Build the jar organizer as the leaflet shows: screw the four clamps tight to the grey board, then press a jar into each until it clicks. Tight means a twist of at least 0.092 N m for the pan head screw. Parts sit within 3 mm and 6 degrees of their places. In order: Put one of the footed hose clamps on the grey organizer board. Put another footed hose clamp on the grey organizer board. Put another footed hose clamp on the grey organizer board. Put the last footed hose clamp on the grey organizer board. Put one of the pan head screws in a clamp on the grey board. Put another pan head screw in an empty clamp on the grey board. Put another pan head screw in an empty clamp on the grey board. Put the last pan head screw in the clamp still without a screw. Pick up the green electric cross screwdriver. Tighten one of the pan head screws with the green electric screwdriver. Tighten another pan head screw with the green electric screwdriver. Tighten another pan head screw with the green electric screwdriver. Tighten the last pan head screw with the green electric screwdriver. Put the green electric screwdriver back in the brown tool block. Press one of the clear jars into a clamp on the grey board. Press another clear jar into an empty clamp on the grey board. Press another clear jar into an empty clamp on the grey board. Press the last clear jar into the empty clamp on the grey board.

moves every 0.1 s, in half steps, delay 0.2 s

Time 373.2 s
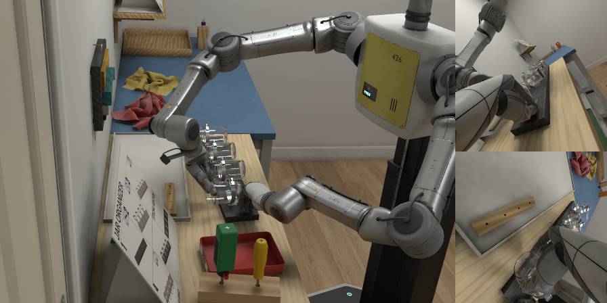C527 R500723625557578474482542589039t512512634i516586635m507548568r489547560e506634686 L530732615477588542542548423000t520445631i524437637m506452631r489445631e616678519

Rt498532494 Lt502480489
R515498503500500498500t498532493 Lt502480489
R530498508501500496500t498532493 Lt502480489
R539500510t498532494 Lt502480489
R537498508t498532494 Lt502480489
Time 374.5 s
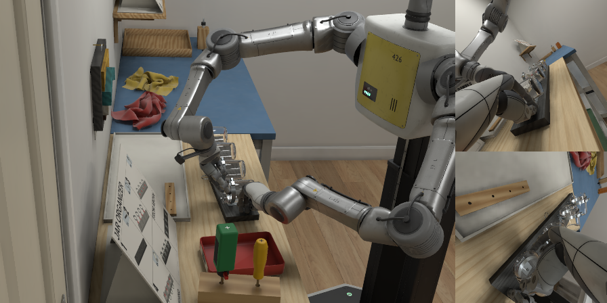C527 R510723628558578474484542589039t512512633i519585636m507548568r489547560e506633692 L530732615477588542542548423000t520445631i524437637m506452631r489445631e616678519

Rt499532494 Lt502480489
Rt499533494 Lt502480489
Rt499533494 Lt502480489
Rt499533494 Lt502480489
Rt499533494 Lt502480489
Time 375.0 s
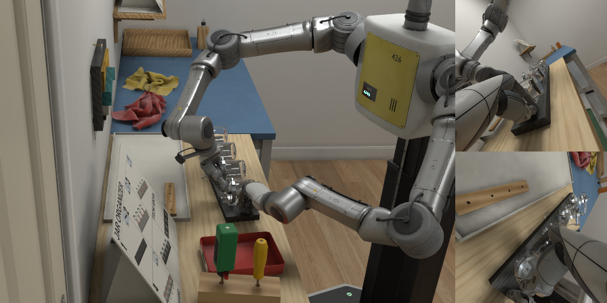C527 R511723628558577474483542589039t512512633i518585635m507548568r489547560e506633692 L530732615477588542542548423000t520445631i524437637m506452631r489445631e616678519

R506502501t499533494 Lt502480489
R502502500t499533494 Lt502480489
R500502500t500533494 Lt502480489
R498502498t500533494 Lt502480489
Rt500533494 Lt502480489
Rt500533494 Lt502480489
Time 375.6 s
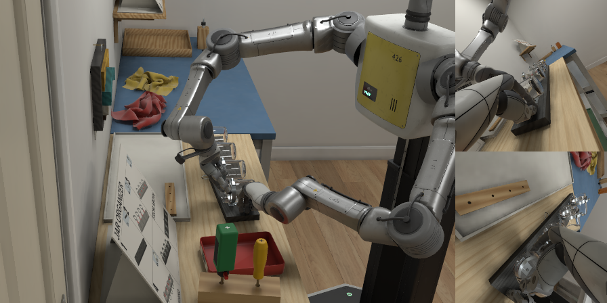C527 R510723628558577474483543589039t512511633i517585635m507548568r489547560e506633691 L530732615477588542542548423000t520445631i524437637m506452631r489445631e616678519

Rt500533494 Lt502480489
Rt500533494 Lt502480489
Rt500528496i502475495 Lt502480489
R500502500t500512499i501490499 Lt502480489
R502500502t500499500i500501500 Lt502480489
R495490503 L504498501t502480489
R483478508i500501500 L504488499t502480489
R476464511t500501500 L502478502t502480489
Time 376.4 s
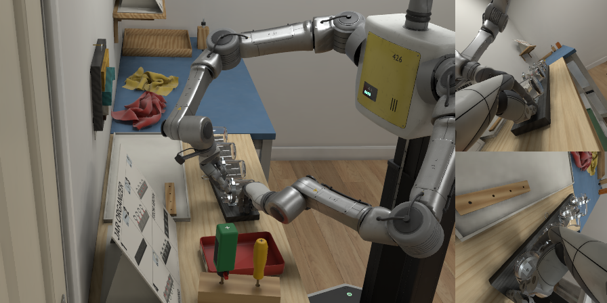C527 R510723628558577474483542589042t512509633i517587635m507548568r489547560e506633692 L531731615477588542542548423000t520445631i524437637m506452632r489445631e616678519

R472456514t500499500i500502500 L502472502t502480489
R477452517t499495500i499507500m500499504r500499503 L504474501t502480489
R484450522t499492500i500510500m500499507r500497506 L504476501t502480489
R494440528t498492500i499511500m500498508r500497507 L509472496t500491495i499512495m501493502r500493501
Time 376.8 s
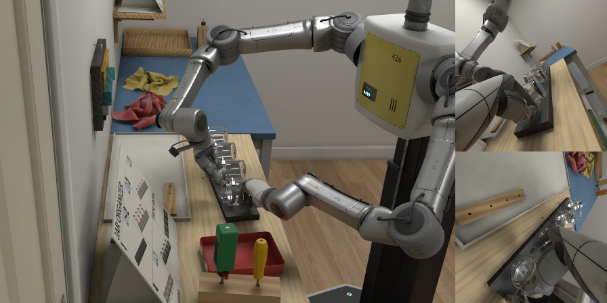C527 R504714631558577474483542589044t512508634i517590636m507548569r489547561e505628695 L531727615477588542542547423000t520445631i524437637m506452632r489445631e616677518

R505426534t499495500m500500507r500498507 L519464486t495519503i501490500m501478505r500477502
R512422536t500499500m500500505 L531448475t493539504i502474500m501459504r500465501
R514424536r500500503e502450536 L540436467t493541504i500475500r500473499
R510438528m500500502 L543432462t495532500i499480499m500481499
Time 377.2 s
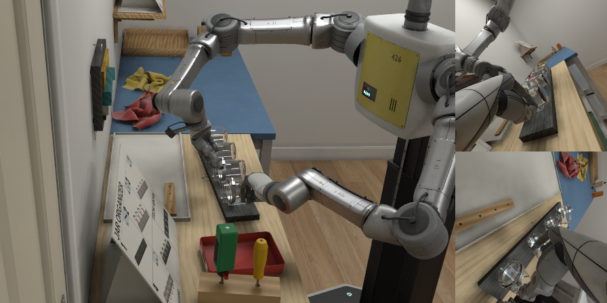C527 R504700637557578474483542589057t510501634i516601636m507547578r489543570e505618704 L534719612477588542542547423015t517460634i525428637m507431636r489423633e620675514

R506456519 L543432462i499490499m500490499r500493499
R504476509 L534444470i500495499
L526460478
L514476489
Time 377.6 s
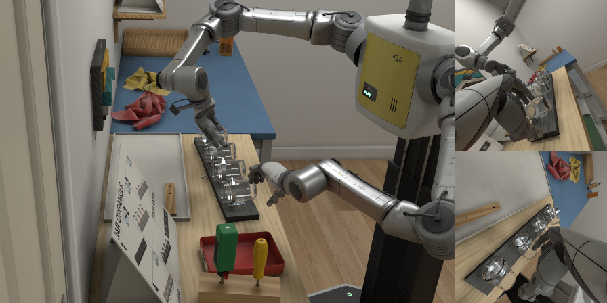C527 R505690642558578474483542589056t511502634i516601636m507547580r489544571e506612709 L542705604477588541542547423068t512491634i525407636m507407635r488407632e628667505

hold
L502498502
R502498502
hold
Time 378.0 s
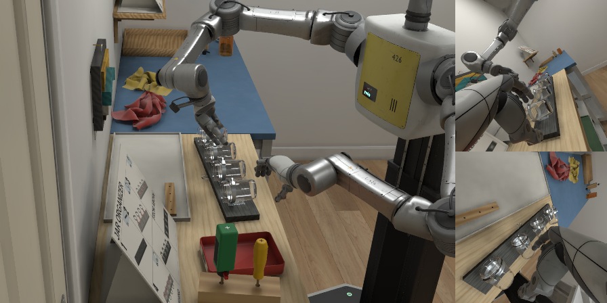C527 R505690642558577475483542589056t511502634i516601636m507547580r489544571e506612709 L544703603477588542542547423069t512492634i525407635m507406635r488406632e629664503

hold
hold
hold
L503498503
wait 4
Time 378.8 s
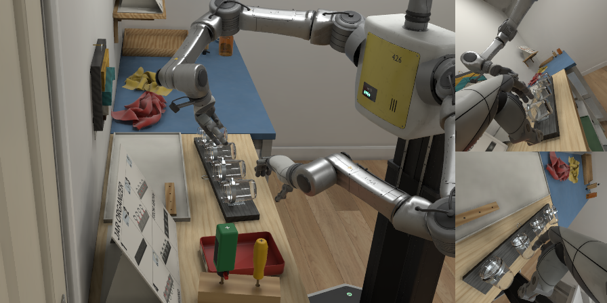C527 R505690642558577475483542589056t511502634i516601636m507547580r489544571e506612709 L544703603477588542542547423069t512492634i525407635m507406635r488406632e629664503

hold
hold
hold
hold
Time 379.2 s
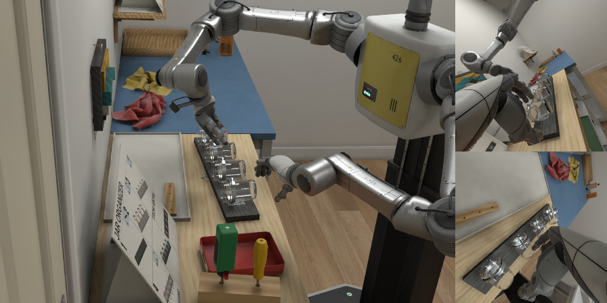C527 R505690642558577475483542589056t511502634i516601636m507547580r489544571e506612709 L544703603477588542542547423069t512492634i525407635m507406635r488406632e629664503

hold
hold
hold
hold
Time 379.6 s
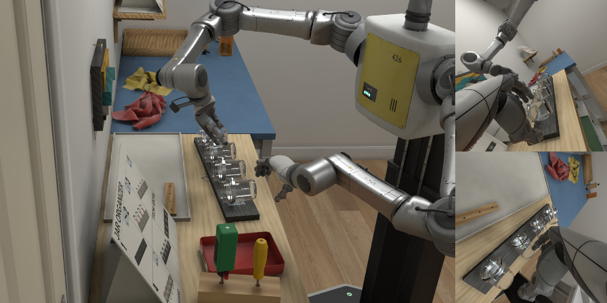C527 R505690642558577475483542589056t511502634i516601636m507547580r489544571e506612709 L544703603477588542542547423069t512492634i525407635m507406635r488406632e629664503

done
